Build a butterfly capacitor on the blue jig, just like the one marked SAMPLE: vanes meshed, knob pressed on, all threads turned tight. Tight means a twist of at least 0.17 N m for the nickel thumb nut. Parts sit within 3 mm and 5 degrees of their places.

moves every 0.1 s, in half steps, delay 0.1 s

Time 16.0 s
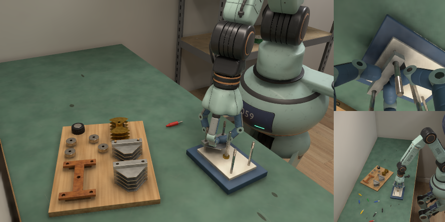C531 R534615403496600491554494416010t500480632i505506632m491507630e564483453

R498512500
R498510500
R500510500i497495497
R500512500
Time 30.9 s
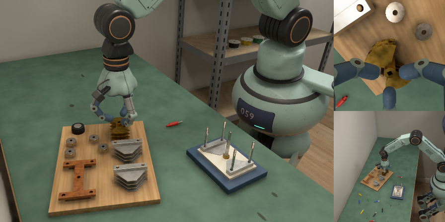C531 R472612418500600500435500576028t500478633i519511633m481511633e536500453

R500512500
R500506500
hold
hold
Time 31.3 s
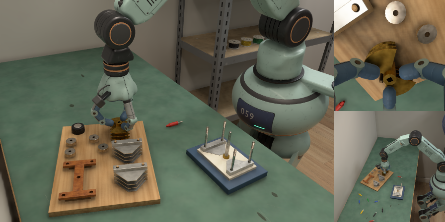C531 R472615418500600500435500576028t500478633i519511633m481511633e535501453

hold
Rt500505500i496497500m504497500
R498500502
Rt500505500i496497500m504498500
Rt500504500i495498500m504498500
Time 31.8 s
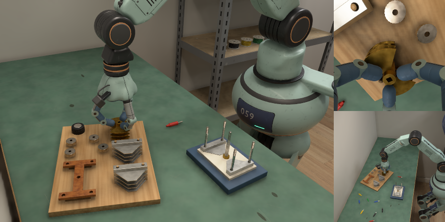C531 R472615418500600500435500576020t500482633i516509633m484509633e534501453

Rt500504500i495498500m504498500
Rt500504500i495498500m504498500
Rt500498500i500500499m504497500
Rt500503497i495496496m505497496
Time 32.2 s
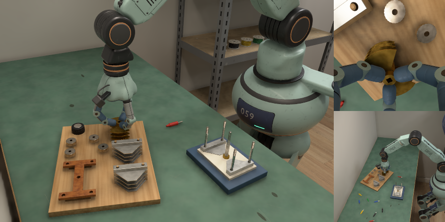C531 R472615418500600500435500576014t500485633i512508634m487508633e534501453

Rt500507494i490493491m510494492
Ri489494492
R500490500i490495494m508496494
R500472500t500507496
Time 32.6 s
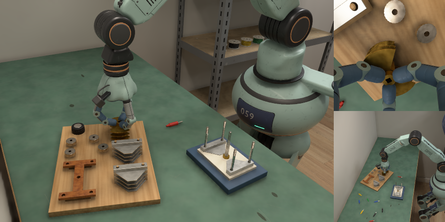C531 R472615419500600500435500576012t500485632i512507632m488506632e534501453

R504462509
R513466526
R524480554
R539492586
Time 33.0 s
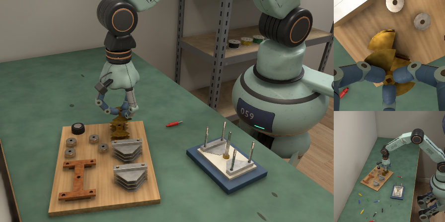C531 R474608423500600500435500576012t500486632i512507632m488506632e538497455

R551498608
R557500621i490494493m509495493
R555502622t500508495i489493491m510494492
R555502620t500509494i488492490m512494491
